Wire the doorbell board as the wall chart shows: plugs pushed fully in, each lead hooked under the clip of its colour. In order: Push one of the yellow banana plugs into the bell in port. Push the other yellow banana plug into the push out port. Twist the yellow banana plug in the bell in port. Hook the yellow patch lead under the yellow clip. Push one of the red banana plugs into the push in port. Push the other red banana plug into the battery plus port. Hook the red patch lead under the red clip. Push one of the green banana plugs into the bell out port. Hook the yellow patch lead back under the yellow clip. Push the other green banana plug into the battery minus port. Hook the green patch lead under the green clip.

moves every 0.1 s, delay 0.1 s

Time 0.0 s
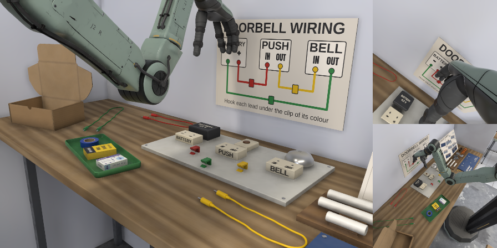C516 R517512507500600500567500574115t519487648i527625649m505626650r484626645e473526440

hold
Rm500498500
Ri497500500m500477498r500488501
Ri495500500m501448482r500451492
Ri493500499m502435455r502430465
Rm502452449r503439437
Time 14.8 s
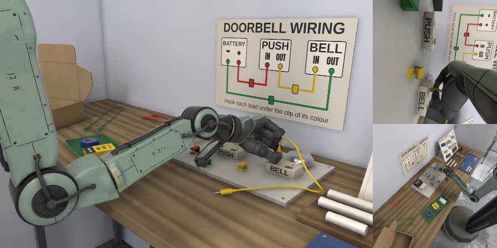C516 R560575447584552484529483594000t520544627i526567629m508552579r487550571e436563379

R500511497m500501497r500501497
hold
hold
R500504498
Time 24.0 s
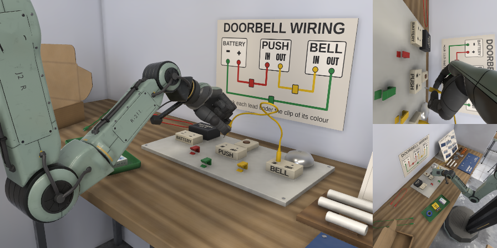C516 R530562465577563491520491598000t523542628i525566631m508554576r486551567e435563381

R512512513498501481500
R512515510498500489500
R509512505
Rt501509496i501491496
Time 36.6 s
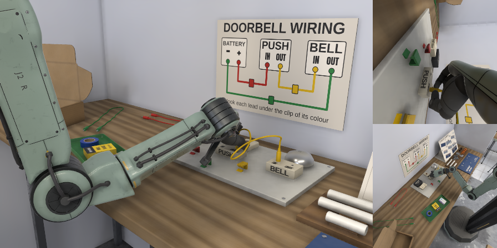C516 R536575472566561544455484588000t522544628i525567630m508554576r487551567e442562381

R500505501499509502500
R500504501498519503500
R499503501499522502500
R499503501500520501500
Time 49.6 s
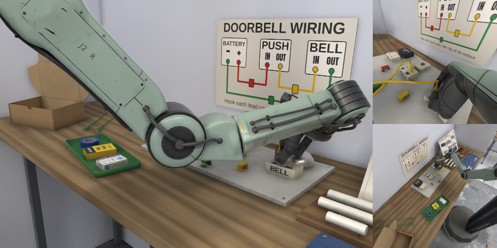C516 R557577448457588520533495594000t522543628i524569631m508552589r487548579e492540388

R500500499500509500500m500500496
R499500498500521500500t503521488i503479486m500500496r500500496
R499501498500529500500m500500496
R498502498500534500500m500500496r500500497
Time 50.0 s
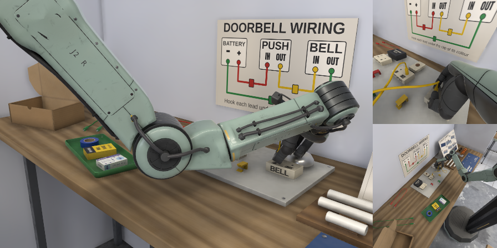C516 R557577448462588528552495585000t522542628i525568631m508552583r487548574e486545387

R498502498500536500500m500500496r500501497
R498502498500536500500
R498502498500535499500m500500496r500501497
R498502498499534499500
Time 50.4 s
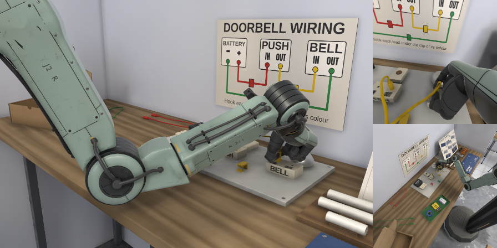C516 R557577449485588545591495541000t520543628i525568631m508552578r487549570e462558384

R498503498499531500500t506520489m500501498r500501498
R498503499500530500500
R498503499500530500500t506521489i504478486m500502499r499502499
R498503499499529500500
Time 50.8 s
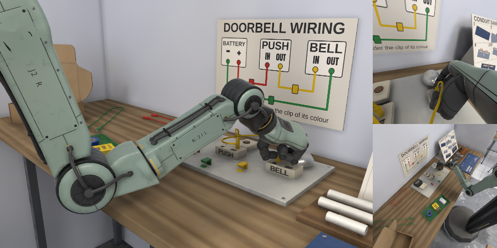C516 R557577449506588547600495496000t519543628i525568631m508554576r487550568e450561385

R498503499499529500500
R497504499499531500500
R497504499499531500500t506521488i504477485r500500499
R498503499499521500500t505518491i503481488m500499502r500500501
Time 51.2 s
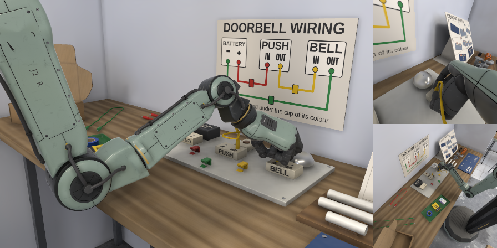C516 R558577448524588541590495457000t519544628i525568632m508555576r486552568e448561387

R498502499t504507496i501493494m500498507r501498505
R499502498499493501500t503496500i499505498m500500509r501497509
R500501498500480501500t503494501i499508499m500499511r500499507
R501500498500473501500t502493502i498508500m500500507r500499507
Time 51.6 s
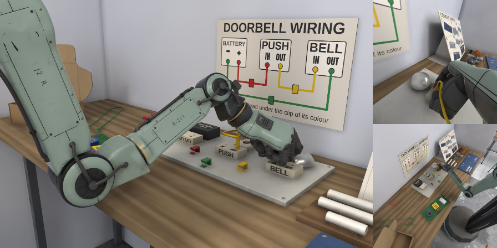C516 R557577448525588540589495455000t521542627i525570630m508553583r487549574e449560389

R501499499500470500500t501495501m500499505
R502499499500470500500t500498500i499501500
R502499499501471500500
R502499500501471499500
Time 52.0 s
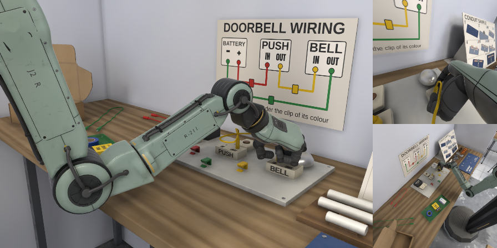C516 R557577448503589546600496502009t522536629i523576631m508552590r487548579e452560384

R502499500501470499500t500501500
R502499500501469500500
R503499500500467500500
R503500501500465500500
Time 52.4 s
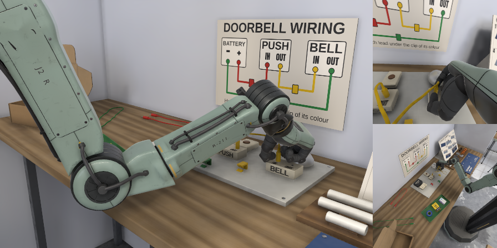C516 R557577448485588544591495542008t522537629i523576630m508552590r487548579e460558384

R502499501500463501500
R502499501500464501500
R502499501501467500500
R501499501501469500500t500499500
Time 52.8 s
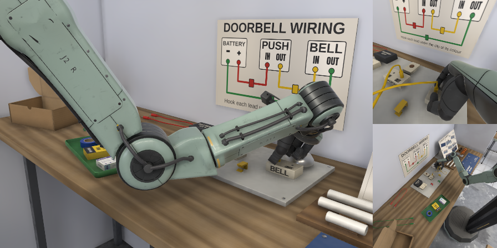C516 R557577448464588530556495583008t522537629i523576630m508552590r487548579e479549385

R501498501500477500500t500502500i501496500
R500498500500490500500t500504500i501495500
hold
Ri500495500
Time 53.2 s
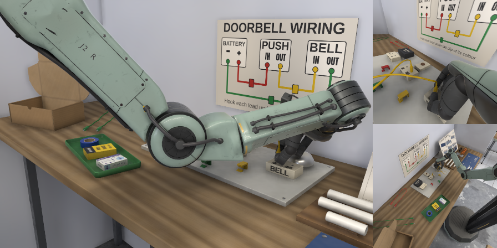C516 R557577448457588520532494594004t523540629i524572631m508552590r487548579e492540388

Rt500502500i500495500
Rt500502500i499500500
Rt500499500i500501500
R500500500t501507496i502492495m500500498r500500499
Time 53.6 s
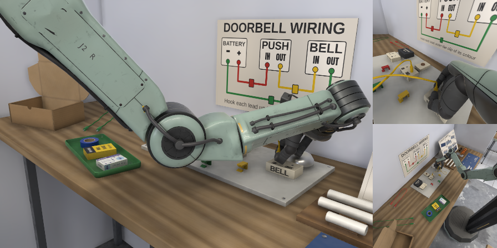C516 R557577448457588520533494594000t523542629i524570631m508552590r487548579e492540388

Rt502515492i504483491m500499496r500500496
Rt502520488i504479487
R500500499500508500500m500500496r500500496
R500501499500521500500t502519490i504481489m500500496r500500497
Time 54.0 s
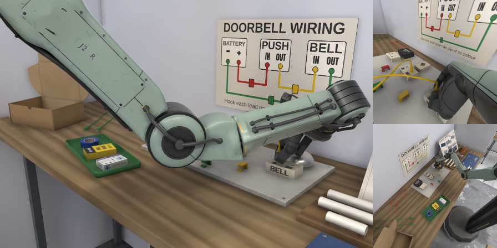C516 R557577448458588520534495594000t523543628i525569630m508551586r487548576e492540388

R499502498500530500500t502515492i503484491m500500496r500500497
R498502498500535500500t502517491i503482489m500500496r500500497
R498503498499537500500t504520488i505479486m500500496r500501497
R498503498500536500500m500500496r500501497
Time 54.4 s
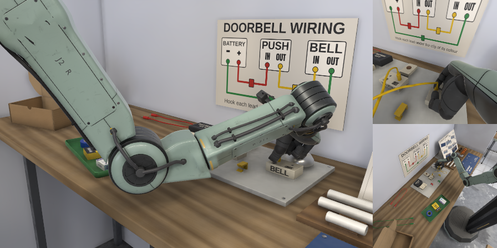C516 R557577448471588537573495569000t521543628i524569631m508552581r487549572e476551385

R498503499500535500500r500501497
R498503499500533500500t505520489m500501498
R498503499500531500500m500501498r500501498
R498503499499530500500
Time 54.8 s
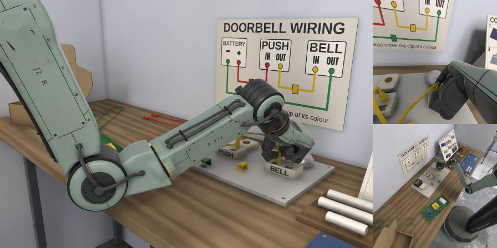C516 R557577448496588547598495518000t521543628i524569631m508553577r487550569e455560384

R497504499499530500500m500502499r500502499
R497504500500530500500
R497504500499529500500
R497504500499530500500
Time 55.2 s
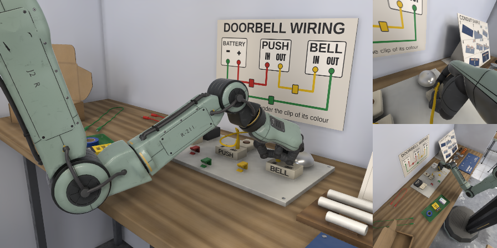C516 R557577448514588546598495479000t521543628i524569631m508554576r487552568e449561385

R498504500499530501500
R498504500499521501500
R499504500499509500500
R499504499
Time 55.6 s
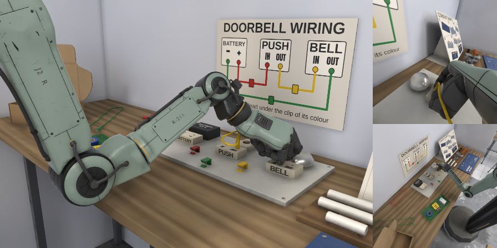C516 R558577448530588537584495446000t521543628i524569631m508554576r487552568e449560390

hold
hold
R499502499t503520489i504479487m500499500
R499502499500498501500t502511494i502488492m500498504r500498504
R500501499500488501500t501499500i500501498m500499507r500496508
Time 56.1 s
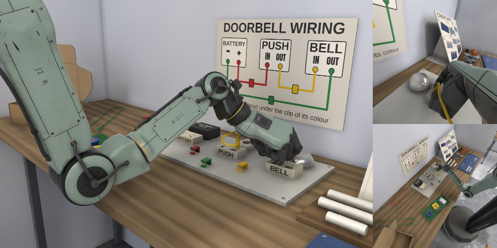C516 R557577448529588537584495446000t522543628i525569631m508554576r487552568e449560390

R500501499500476500500t501492502i499508500m499499512r500498507
R500501499500470500500t501491502i499509500m499499509r500499507
R501500499500470500500t500492501i499509500m500498505r500500506
R502499499501470500500t500498500i500503500m500500503
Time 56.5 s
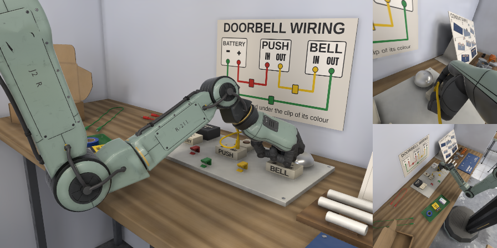C516 R557577448514589544598495479009t523536629i524576631m508552588r487549577e449561385

R502499500501470500500r500500502
R503498500501470499500i500498501m500501501
R503499500501469499500i500499500
R502499500500467500500
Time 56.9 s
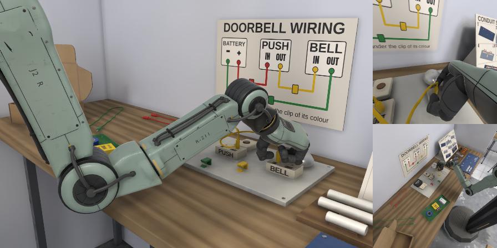C516 R557577448496588547598495518011t522535629i524578631m508552590r487548580e455560384

R502499500500465500500
R505497498501467500500t500498500i500502500
R510495493501470500500
R511491489500472499500
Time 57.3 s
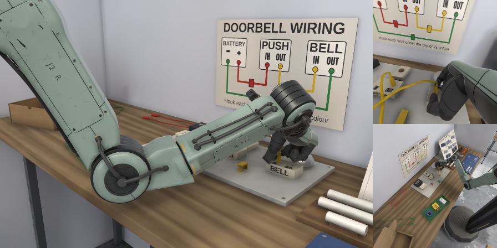C516 R557577448474588539577495563011t522535629i524578631m508552590r487548580e471554384

R508488486498474498500
R503483483495478493500
R497477480492483486500
R491475479490486481500
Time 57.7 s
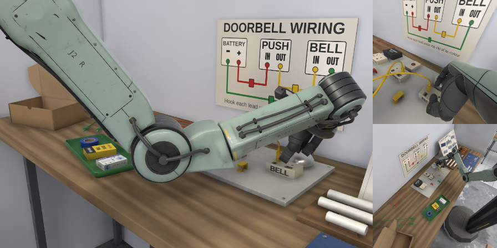C516 R560571440469592521544494589013t522533629i524579631m508552590r487548580e487545384

R488475480489488480500
R488477482490489483500
R489482486491490486500
R492488491494493491500
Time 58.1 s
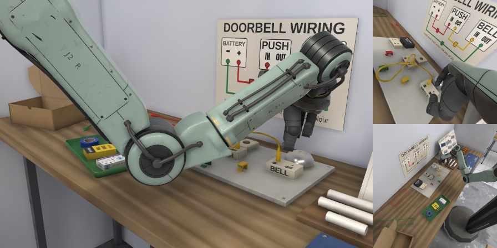C516 R557561431491599506529497596013t522533629i524579631m508552590r487548580e484547384

R496495496497497496500
hold
hold
R486492505502498496500
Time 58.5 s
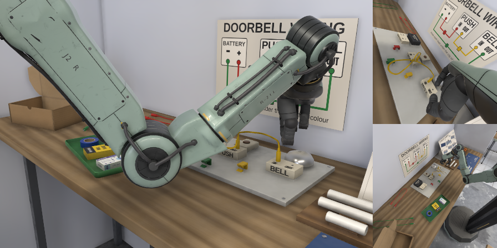C516 R555558428500600500522500597013t522533629i524579631m508552590r487548580e482548384

R470484509503494490500
R460486511503487485500
R456493512502481483500
R458498511501478483500
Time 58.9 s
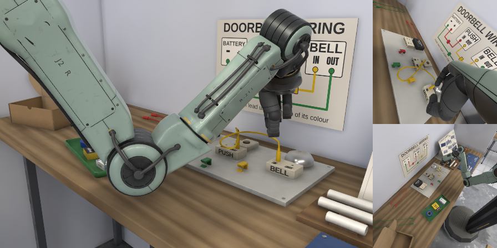C516 R545554432514599504512494599013t522533629i524579631m508552590r487548580e473553384

R461499511501477484500
R462500511500478485500
R462500511500479486500
R467500509499482490500
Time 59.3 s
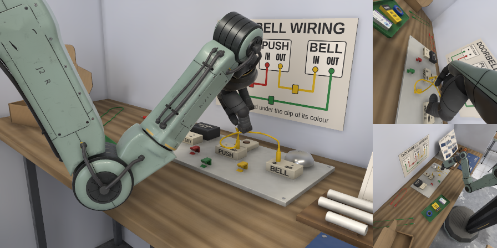C516 R528552437537592513477495597013t522533629i524579631m508552590r487548580e459559383

R475501507498487495500
R488501504498493498500
R497501502
hold
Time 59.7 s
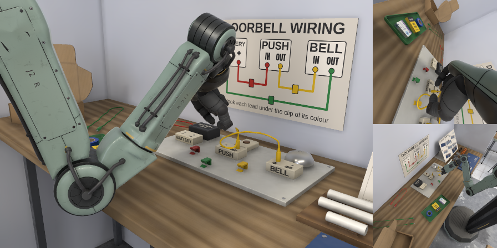C516 R517552440544588519458501591013t522533629i524579631m508552590r487548580e453560383

hold
R505510502497502499500t500502500i500498500
R510521504494503498500t500502499i500499499
R511525506493504497500t500504499i500497499m500500498r500500498
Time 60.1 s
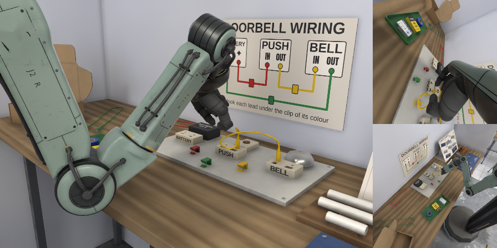C516 R518554441544588517459503591013t522534629i524579631m508552590r487548580e452560383

R511523506493504497500t500502500i500498500m500501500r499500500
R509518504496502497500t500501500i500498500r500500499
R507512502t500503499i500496499m500500497r500500497
R504507500t499500500i500499500m500500501r500500501
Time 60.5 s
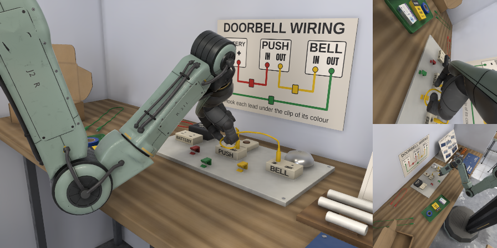C516 R523564443548588507464513592009t522537629i524577630m508553589r486548579e450561384

Rt500500499i500498500m500499500r500500501
Rt500499501i500502501m500500502
Ri500499501m500500501r500500501
Rt500504501i500496501
hold
